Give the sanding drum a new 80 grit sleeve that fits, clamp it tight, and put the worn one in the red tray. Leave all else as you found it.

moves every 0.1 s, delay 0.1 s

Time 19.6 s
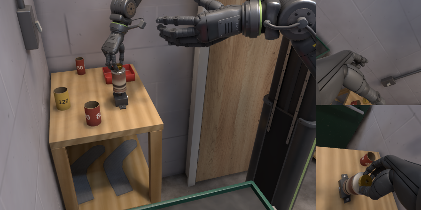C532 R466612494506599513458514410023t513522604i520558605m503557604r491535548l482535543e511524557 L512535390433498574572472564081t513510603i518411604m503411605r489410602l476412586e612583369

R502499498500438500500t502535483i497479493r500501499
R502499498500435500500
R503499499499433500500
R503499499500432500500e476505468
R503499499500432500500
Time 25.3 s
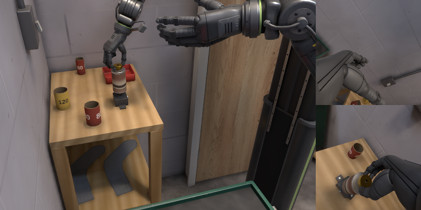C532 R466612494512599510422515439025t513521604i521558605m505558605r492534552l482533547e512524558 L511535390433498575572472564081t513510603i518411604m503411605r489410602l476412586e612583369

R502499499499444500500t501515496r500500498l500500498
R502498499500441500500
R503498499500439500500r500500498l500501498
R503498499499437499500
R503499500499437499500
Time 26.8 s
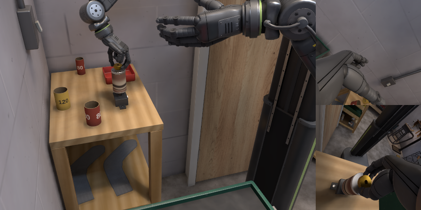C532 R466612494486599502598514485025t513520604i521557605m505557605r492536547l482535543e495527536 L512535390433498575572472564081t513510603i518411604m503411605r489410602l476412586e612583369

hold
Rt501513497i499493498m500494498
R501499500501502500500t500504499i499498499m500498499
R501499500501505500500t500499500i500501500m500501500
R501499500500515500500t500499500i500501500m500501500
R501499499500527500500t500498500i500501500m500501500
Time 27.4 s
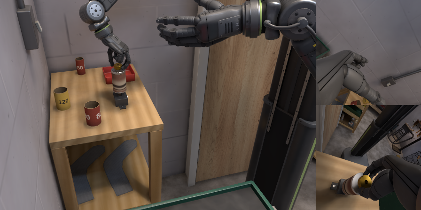C532 R466612494486599503597514481028t513518604i521559605m505559605r492536547l482535543e496527537 L512535390433498575572472564081t513510603i518411604m503411605r489410602l476412586e612583369

R501499499500545501500t500498500i500502500m500502500
R501499499500559501500t500495500i500507500m500505500r500500501l500499501e516496526
R501499499499568501500t500495500i499507500m500506500r500498503
R501498499499572500500i499505500r500499505l500498504
R500499500499574500500i499501500r500499503l500499503
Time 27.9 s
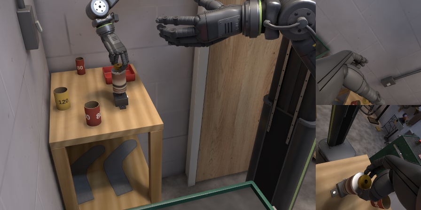C532 R465612494490599512566515427038t513514604i521565606m505564605r492535548l482534544e500526545 L511535390433498575572472564081t513510603i518411604m503411605r489410602l476412586e613582369

R500498500499573501500r500500502l501499505
R500498499498568501500r500500502
R501498499498561501500
R501498498498556501500r500500502
R501498499499554501500l500500501
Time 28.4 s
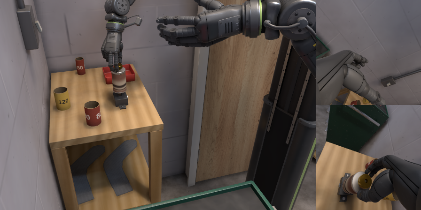C532 R465612495504599515470516406041t513512604i520566606m505566605r492534553l482533549e510524556 L512535390433498575572472564081t513510603i518411604m503411605r489410602l476412586e613582369

R501498499499555501500r500500502
R501498500499559501500
R500498500499565502500
R499499500499571502500
R499498500500573502500e477508476
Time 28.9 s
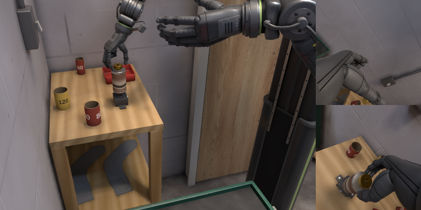C532 R466612495514599507410516460041t513512604i520566606m505566605r492534555l482533550e512524557 L512535390433498575572472564081t513510603i518411604m503411605r489410602l476412586e613582369

R500499500500567502500
R501498501501557501500
R502499501501539501500
R502499501501522500500
hold
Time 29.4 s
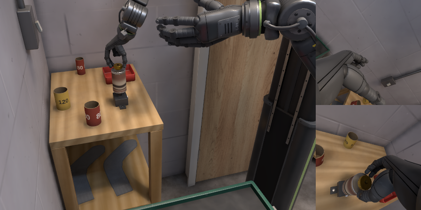C532 R465611494512599493415514550041t513512604i520566606m505566605r492534555l482533550e503528548 L511535390433498575572472564081t513510603i518411604m503411605r489410602l476412586e612583369

hold
hold
hold
R501499499500498500500t500503500i500496500m500497500
R500499499500497500500t500505500i500495500m500495500
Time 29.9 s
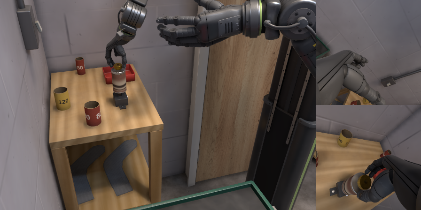C532 R465612494512599493417514554040t513513604i520565606m505565605r492534555l482533550e503528548 L512535390433498575572472564081t513510603i518411604m503411605r489410602l476412586e612583369

R501499500500495500500t500505500i500494500m500495500
R501499500500492500500t500504500i500494500m500495500
R501499500500481500500t500504500i500495500m500495500
R501499500500469500500t500504500
R501499499500456500500i500497499m500499499
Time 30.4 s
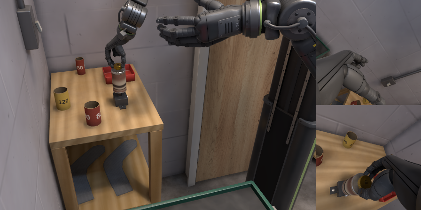C532 R465611494513599495410514540028t513517605i520559606m505559605r492534555l482533550e504527549 L512535390433498575572472564081t513510603i518411604m503411605r489410602l476412586e612583369

R502499499500446500500t500510497i500494498m500497498r500500498l500500498
R502499499500440500500t501517495i499491497m500494497
R502499499499438500500m500493498r500500497l501500498
R502499499499439500500t500516496i498490498m500492498l501500498
R502498499499441501500r500500498
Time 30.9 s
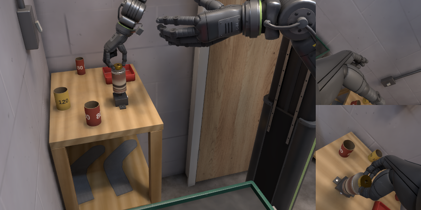C532 R465612494514599506409515461025t514520604i520558605m505558604r492534553l483533548e511525557 L512535390433498575572472564081t513510603i518411604m503411605r489410602l476412586e612583369

R502498499499443501500r499500498l500500498
R502499499499445501500i499489497r499500498l500500498e493497495
R501499499499444500500
R502499499499441500500t499515496r500501498l500501498
R502498499499438499500
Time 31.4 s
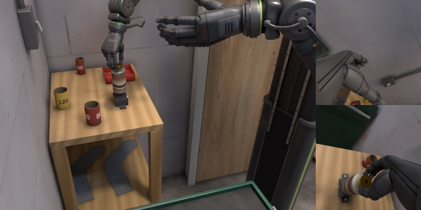C532 R465612494503599515477515404025t514520604i520558605m505558605r491534550l482533545e510524556 L512535390433498574572472564081t513510603i518411604m503411605r489410602l476412586e613583369

R502498499499437499500
R502499499500437499500r500501498l500501499e477505473
R502499500500437499500
R502498500500437499500
R502498500500437499500e478504468
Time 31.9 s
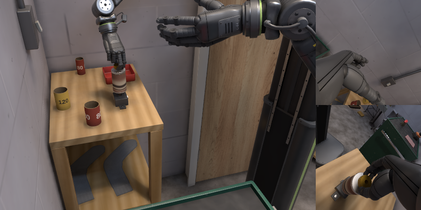C532 R466612494491599512557515419025t514520604i520558605m505558605r492535547l482535543e503526548 L512535390433498574572472564081t513510603i518411604m503411605r489410602l476412586e612583369

R502498500500441499500
R502498500501447500500
R501498500501461500500
R501498500501478500500
R501498500501491500500
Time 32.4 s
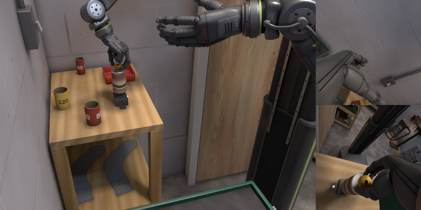C532 R466611494486599502597514481025t513520604i520558605m505558605r492535547l482535543e496527537 L512535390433498575572472564081t513510603i518411604m503411605r489410602l476412586e612583369

R501499499
hold
hold
R501498499500502500500t499512497i499492498m500494498r500501500
R501499499500505500500t500504499i500497499m500498499r500501500
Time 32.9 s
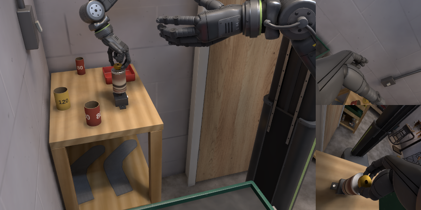C532 R466611494486599502598514485025t513520604i520557605m505558605r492535547l482535543e495528536 L512535390433498575572472564081t513510603i518411604m503411605r489410602l476412586e612583369

R501499499500515500500t500499500i500501500m500501500r500499500
R501499499500527500500t500499500i500501500m500501500r500499500e505497509
R501499499500544500500t500498500i499502500m500501500
R501499499500559500500t500498500i499502500m500502500
R501499499500569500500t500494500i499506500m500506500r500500501l500500501
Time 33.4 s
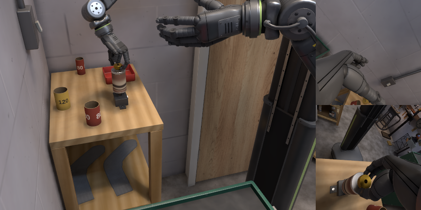C532 R465611494488599507586514450030t513518604i521560605m505560605r492535547l482535543e497527539 L512535390433498575572472564081t513510603i518411604m503411605r489410602l476412586e612583369

R501499500500573500500m500506500r500498502l500499503
R500498500499574501500t500497500r500499505
R500498500499573501500t500499500l501498503
R500498499499567501500r500500503l501498503
R501498499498561501500r500500502l501499502
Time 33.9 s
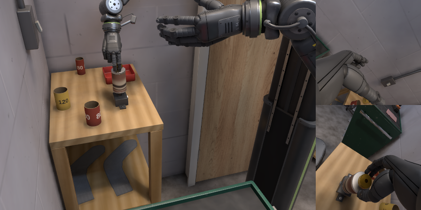C532 R465612494500599516497516401040t513513604i520566605m505566605r492534552l482533547e507525553 L512535390433498575572472564081t513510603i518411604m503411605r489410602l476412586e612583369

R501498499498556501500r500500502
R502498499498555501500l500500501
R501498499499555500500r500500502
R501499499499559501500
R499498500500565501500l500501501
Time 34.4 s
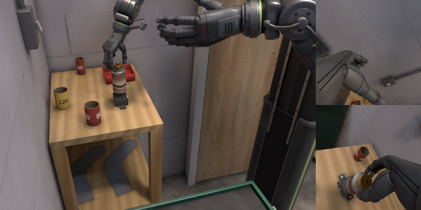C532 R466611494512599510424515436041t513513604i520566605m505566605r492534555l482532549e513524558 L512535390433498575572472564081t513510603i518411604m503411605r489410602l476412586e612583369

R499498500500570502500e483504484
R499498501500573502500
R500498501500567502500
R501499501501557501500
R502499501501540501500
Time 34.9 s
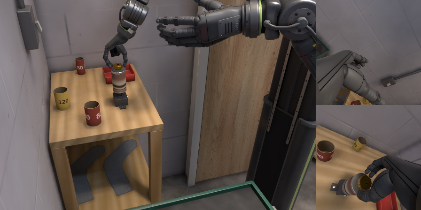C532 R465611494514599495405514529041t513513604i520566605m505566605r492534556l482533550e507526552 L512535390433498574572472564081t513510603i518411604m503411605r489410602l476412586e612583369

hold
hold
hold
hold
hold
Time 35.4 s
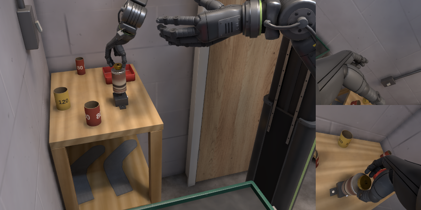C532 R465611494511599493416513553041t513513604i520566605m505566605r492534556l482533550e503528548 L512535390433498575572472564081t513510603i518411604m503411605r489410602l476412586e612583369

Rt500503500i500496500m500497500
R501500500500499499500t500505500i500495500m500495500e498497498
R502500500500496499500i500495500
R502500500500492499500t500504500i500495500m500495500
R501499499500481500500t500504500i500495500m500495500
R501499499500469500500
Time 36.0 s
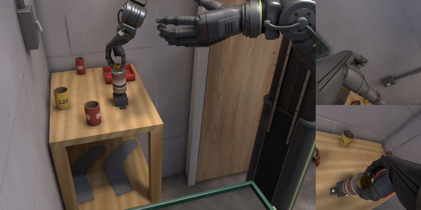C532 R465611494513599493414514550030t513517604i520560605m505561605r492534556l482533550e503527548 L512535390433498575572472564081t513510603i518411604m503411605r489410602l476412586e612583369

R501499499500456500500t500502500m500499500
R502499499500446500500t500509498i499495499m500497499r500500498l500500499
R502499499499440500500t500516496i499492498m500494498l500500498
R502499499499438500500t500517495i499491497m500493497r500500497l501500498
R502499499499439500500t500517495i499489497m500491497l501500498
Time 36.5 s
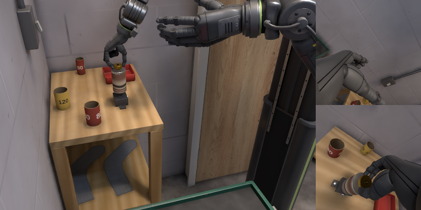C532 R465612494515599504403515479026t514520604i520558606m505558605r492534554l482533549e511525557 L512535390433498575572472564081t513510603i518411604m503411605r489410602l476412586e612583369

R502499499499441500500r500500498l501500498
R502498499499443500500t500516496r500500498l500500498
R502498499498444500500i498489497r500500498l500500498
R502499499498444500500
R502499499499441500500r500500498l500500498e484502485
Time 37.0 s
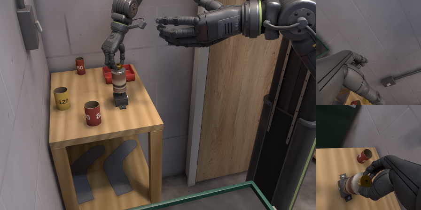C532 R466612494509599513446516417025t514521604i521558605m505558605r492533551l482533546e512524558 L511535390433498574572472564081t513510603i518411604m503411605r489410602l476412586e612583369

R502499499499439500500
R502498499499437500500
R503498499499437499500r500501499l500501499e478505474
R503498500499437499500
R503499500500437499500
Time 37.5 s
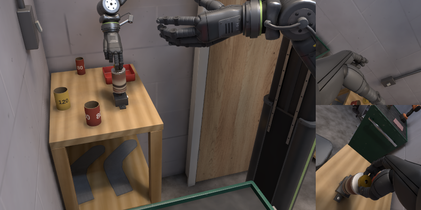C532 R466611494495599514531515406025t514520604i520558605m505558605r492534549l482533544e505525550 L512535390433498574572472564081t513510603i518411604m503411605r489410602l476412586e612583369

R503499500500437499500t499516495r499501499l500501499e477505467
R502498500500441499500
R502498500500447499500
R502498500501461499500
R502498500501478500500r500501499
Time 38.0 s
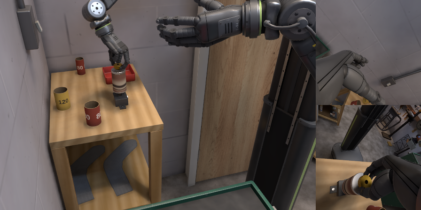C532 R466611494487599503595514472025t514520604i520558605m505557605r491535548l482535543e496528537 L512535390433498574572472564081t513510603i518411604m503411605r489410602l476412586e612583369

R501498499501491500500
hold
hold
hold
R501499499500502500500t499513497i499492498m500494498
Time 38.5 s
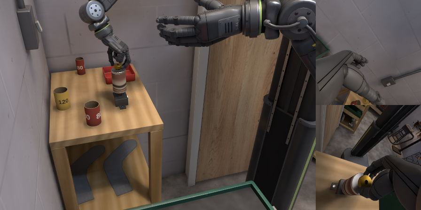C532 R466611494487599502598513485025t514520604i520558605m505557605r491536547l482535543e495528536 L512535390433498575572472564081t513510603i518411604m503411605r489410602l476412586e612583369

R502499499500506500500t500504499i500497499m500498499
R501498499500515500500t500499500i500501500m500501500
R501499499500527500500t500499500m500501500e505497509
R501499499500544500500t500498500i499502500m500502500
R501499499501559501500t500498500i500502500m500502500
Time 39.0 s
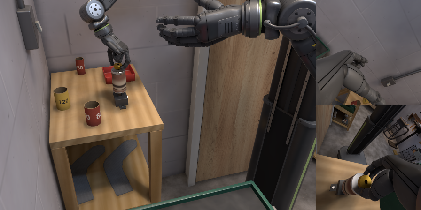C532 R466611494487599504594513470028t513518604i521560605m505559605r491536547l482535543e496528538 L512535390433498575572472564081t513510603i518411604m503411605r489410602l476412586e612583369

R501499500500569501500t500495500i500506500m500506500r500499501l500500501
R501499500500573500500r500498503
R500498500499574500500m500504500r500499505l500499503e523490531
R500498500499573500500l501497504
R500498499499567501500r500500502l501499505
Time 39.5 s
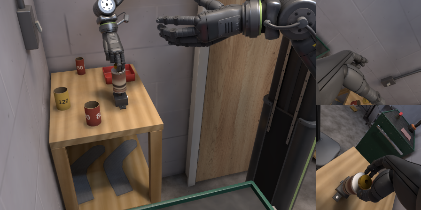C532 R465612494497599515528515405039t513513604i520566605m505565605r492534550l482534544e505525550 L512535390433498575572472564081t513510603i518411604m503411605r489410602l476412586e612583369

R501499499499561501500r500500502
R502498499499556501500
R502498499499555501500r500500502l500500502
R501498499499555501500r500500502
R500499499499559501500
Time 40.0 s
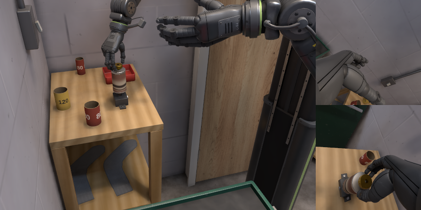C532 R466611495509599513442516420040t513513604i520566605m505566605r492534553l482533549e512523558 L512535390433498575572472564081t513510603i518411604m503411605r489410602l476412586e612583369

R499499500500565501500t499500500r500500501
R499498500500570502500
R499498501500573502500
R500498501501567502500
R502499501501557501500
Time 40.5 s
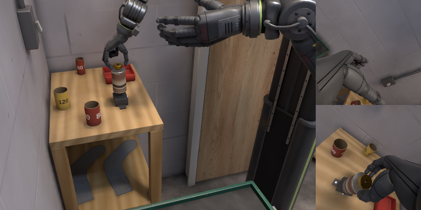C532 R466611494515599499401515502040t512513604i520566605m505566605r492534555l482533550e508525554 L512535390433498574572472564081t513510603i518411604m503411605r489410602l476412586e612583369

R502499501501540501500
hold
R502499500501508500500
hold
hold
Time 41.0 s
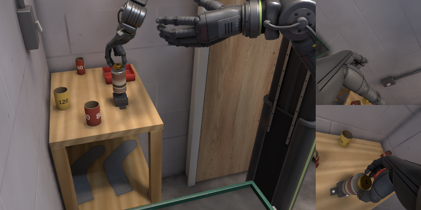C532 R465611494512599492417514553040t512513604i520566605m505566605r492534555l482533550e503528548 L512535390433498574572472564081t513510603i518411604m503411605r489410602l476412586e612583369

hold
Rt500503500i499496500m500497500
R501499500500498500500t500505500i499495500m500495500
R501499500500496500500i500495500
R501499500500491500500t500504500i500495500m500495500
R501499500500481500500t500504500i500495500m500495500
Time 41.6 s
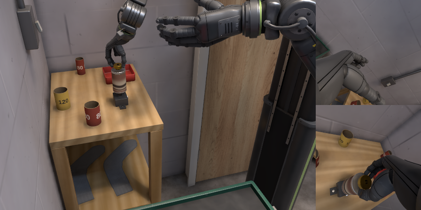C532 R465611494512599493416514552032t512516604i520561605m505561605r492534555l482533550e503528548 L512535390433498575572472564081t513510603i518411604m503411605r489410602l476412586e612583369

R501499500500469500500
R501499499500456500500t500502500i500499500m500499500
R501499499499446500500t500509499i500496499m500497499r500500499l500500498
R502499499499440500500t500516496i499492498m500494497r500500497
R502499499499438500500t500517495i499491497m500493497l501500498
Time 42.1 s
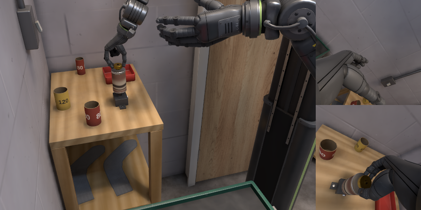C532 R465611494515599500401515507028t513518605i520559606m505558605r492534555l482533550e508526554 L512535390433498575572472564081t513510603i518411604m503411605r489410602l476412586e612583369

R502499499499439501500t500518495i499489497m500491497r500500498l501500498
R501499498499441501500i499488497r500500498e503494505
R502498498499443501500t500516496r500500498l500500498
R502498499499444500500r500500498l500500498
R502499499499444500500
